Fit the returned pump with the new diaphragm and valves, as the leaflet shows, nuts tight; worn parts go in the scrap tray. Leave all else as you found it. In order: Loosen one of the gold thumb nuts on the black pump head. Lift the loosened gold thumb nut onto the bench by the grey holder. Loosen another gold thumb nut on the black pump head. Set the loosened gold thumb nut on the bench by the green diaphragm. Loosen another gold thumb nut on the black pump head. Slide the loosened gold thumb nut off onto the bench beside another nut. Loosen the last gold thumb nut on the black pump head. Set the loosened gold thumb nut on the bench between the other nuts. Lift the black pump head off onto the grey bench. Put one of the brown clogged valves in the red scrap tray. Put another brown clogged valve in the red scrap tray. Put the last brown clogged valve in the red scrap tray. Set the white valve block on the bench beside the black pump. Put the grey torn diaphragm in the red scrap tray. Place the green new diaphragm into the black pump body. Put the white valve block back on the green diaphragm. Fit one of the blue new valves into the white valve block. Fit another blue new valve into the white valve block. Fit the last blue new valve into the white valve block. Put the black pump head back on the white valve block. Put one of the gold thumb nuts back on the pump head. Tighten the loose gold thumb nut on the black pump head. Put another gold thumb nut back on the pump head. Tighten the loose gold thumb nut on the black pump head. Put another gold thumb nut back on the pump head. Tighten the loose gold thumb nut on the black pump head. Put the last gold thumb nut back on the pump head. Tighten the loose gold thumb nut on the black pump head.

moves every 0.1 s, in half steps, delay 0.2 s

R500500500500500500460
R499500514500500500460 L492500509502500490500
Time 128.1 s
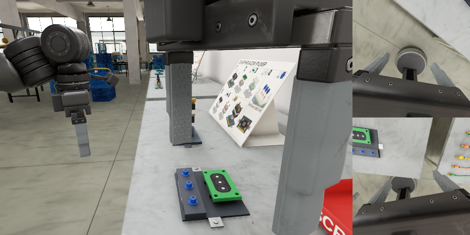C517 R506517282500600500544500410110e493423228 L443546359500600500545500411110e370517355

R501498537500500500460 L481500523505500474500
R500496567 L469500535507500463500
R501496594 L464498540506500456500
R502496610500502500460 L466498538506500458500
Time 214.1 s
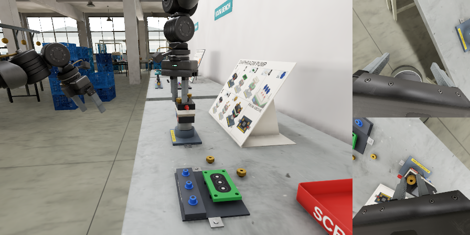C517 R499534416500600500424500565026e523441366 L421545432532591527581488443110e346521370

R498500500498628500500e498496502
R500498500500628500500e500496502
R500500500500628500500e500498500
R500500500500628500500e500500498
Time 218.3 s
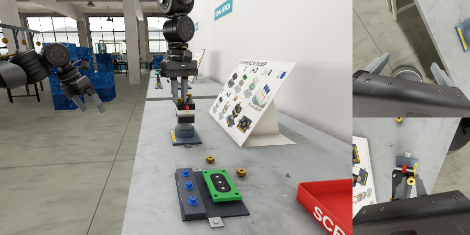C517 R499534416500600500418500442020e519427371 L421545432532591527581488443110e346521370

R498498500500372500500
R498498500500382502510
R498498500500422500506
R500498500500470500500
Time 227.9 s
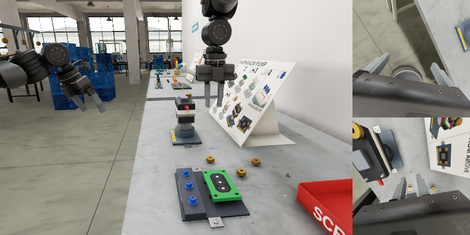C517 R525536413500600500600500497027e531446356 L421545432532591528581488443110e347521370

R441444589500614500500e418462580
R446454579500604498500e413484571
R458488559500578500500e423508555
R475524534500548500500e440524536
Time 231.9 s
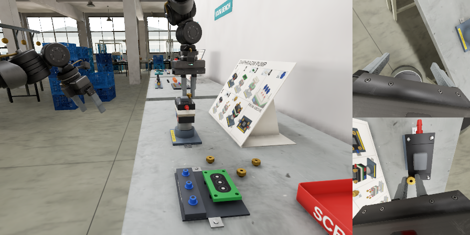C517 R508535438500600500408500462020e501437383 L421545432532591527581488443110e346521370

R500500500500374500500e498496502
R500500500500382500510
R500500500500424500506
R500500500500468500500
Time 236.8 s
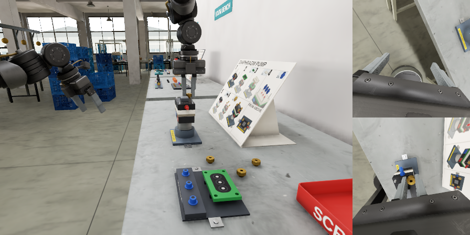C517 R508535438500600500597500524020e500440382 L421545432532591527581488443110e346521370

R500500500500376500500e500496500
R500500500500376500500e500500500
R500500500500374500500e498500500
R500500500500374500500e500502498
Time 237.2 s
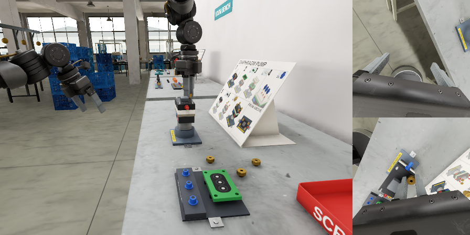C517 R508535438500600500543500590020e501437383 L421545432532591527581488443110e347521370

R500500500500374500500e500498498
R500500500500376500500e500498498
R500500500500376500500e500500498
R500500500500376500500e500500498
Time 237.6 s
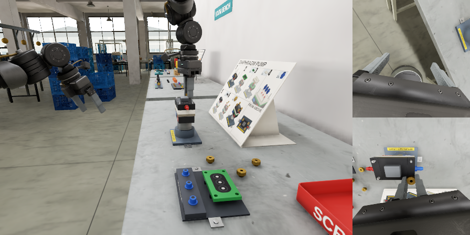C517 R508535438500600500457500590020e501437383 L421545432532591527581488443110e347521370

R500500500500374500500e500500498
R500500500500376500500e500502498
R500500500500376500500e500500498
R500500500500374500500e500500498
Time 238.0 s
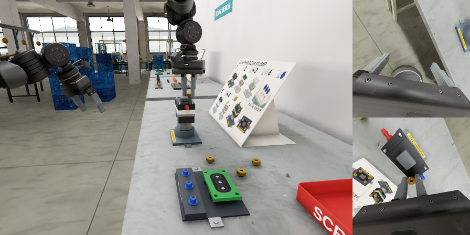C517 R508535438500600500403500524020e501437383 L421545432532591527581488443110e347521370

R500500500500374500500e500500498
R500500500500376500500e502500500
R500500500500374500500
R500500500500382500510
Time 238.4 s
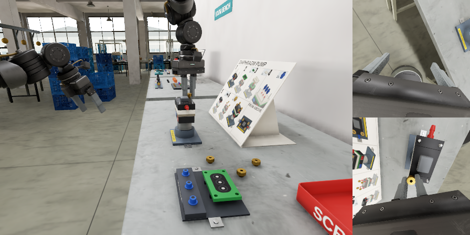C517 R508535438500600500419500441020e501437383 L421545432532591527581488443110e346521370

R500500500500422500506
hold
hold
R500498500500508500500
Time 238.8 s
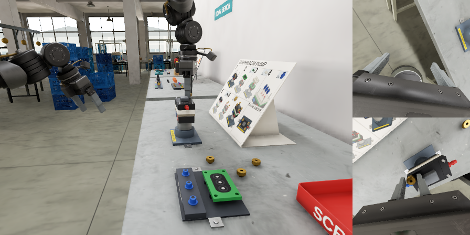C517 R508535438500600500483500401029e501434383 L421545432532591527581488443110e347521370

R500498500500550500500
R500500500500596500500
R500502498500622500500
R500500500500626500500
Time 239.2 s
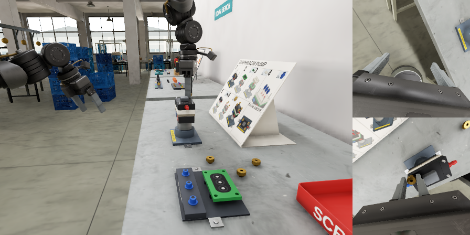C517 R508534439500600500473500404026e501434383 L421545432532591527581488443110e347521370

R500500500500628500500
R500500500500628500500
R498500498500628500500
R498500500500626500500
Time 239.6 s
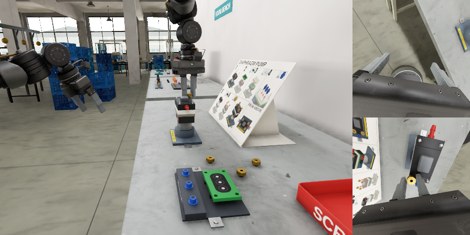C517 R508535439500600500409500459026e501440382 L421545432532591527581488443110e347521370

R500500500500626500500
R500500500500626500500e494510501
R500500500500626500500e498500500
R500500500500626500500
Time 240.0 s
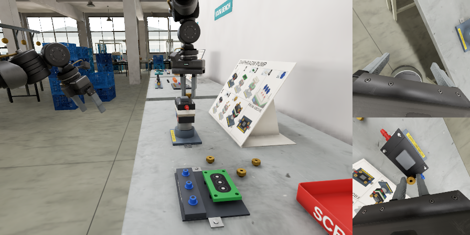C517 R508535438500600500411500546026e500444382 L421545432532591527581488443110e347521370

R498498500500628500500e498500502
R498500498500628500500e502500500
R500500500500626500500e502496500
R500500500500626500500e498498502
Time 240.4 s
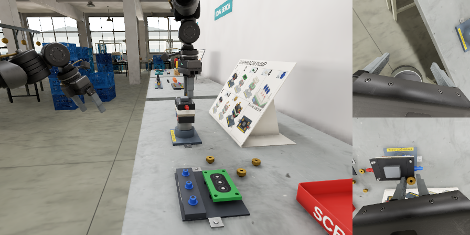C517 R508535438500600500481500598026e499445382 L421545432532591527581488443110e347521370

R500498500500626500500e500498502
R500498500500628500500e500498500
R500500498500628500500
R500500500500628500500e498500502
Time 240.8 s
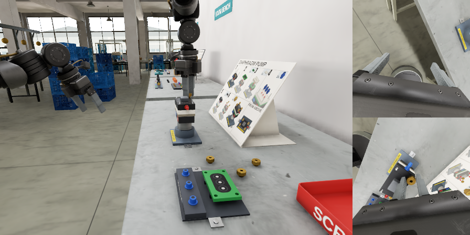C517 R508535438500600500565500576026e499444382 L421545432532591527581488443110e347521370

R500500498500626502500
R500500500500626500500e498498500
R500500500500628500500e500498500
R500500500500626500500
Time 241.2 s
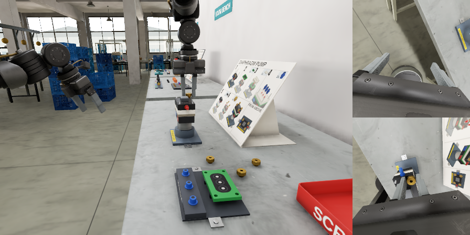C517 R508534438500600500600500497026e499445382 L421545432532591527581488443110e347521370

R500500500500628500500
R500500500500618500474
R500500498500576500500
R500500498500532500500
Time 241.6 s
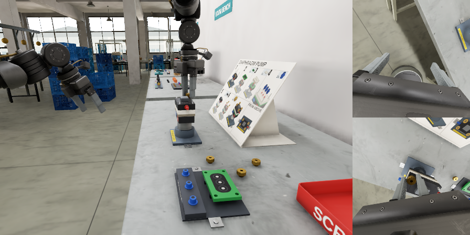C517 R508535439500600500559500420026e498446383 L421545432532591527581488443110e347521370

hold
hold
hold
R498500500500450500500
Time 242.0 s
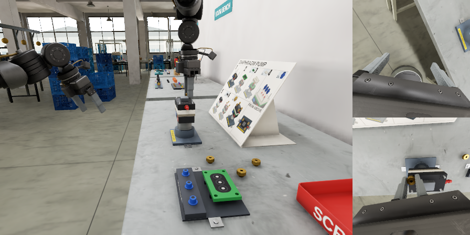C517 R508535438500600500529500404020e498447382 L421545432532591527581488443110e347521370

R498500500500400500500
R498500500500376500500
R498500500500372500500e511480498
R498500500500372500500
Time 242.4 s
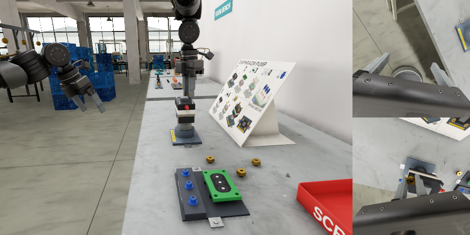C517 R508535438500600500567500425020e498446382 L421545432532591527581488443110e347521370

R500500500500374500500
R500500500500376500500
R500500500500374500500
R500500500500374500500e506470501
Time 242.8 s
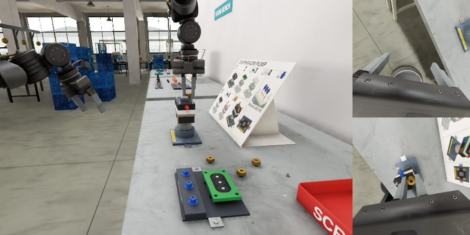C517 R508535438500600500600500506020e500442382 L421545432532591527581488443110e347521370

R500500500500374500500
R500500500500374500500e502486500
R500500500500376500500e500500498
R500500500500374500500e498504498
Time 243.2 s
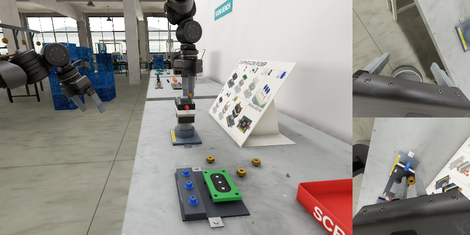C517 R508534438500600500558500581020e501437383 L421545432532591527581488443110e347521370

R500500500500374500500e498500500
R500500500500374500500e500500500
R500500500500374500500e500502498
R500500500500372500500
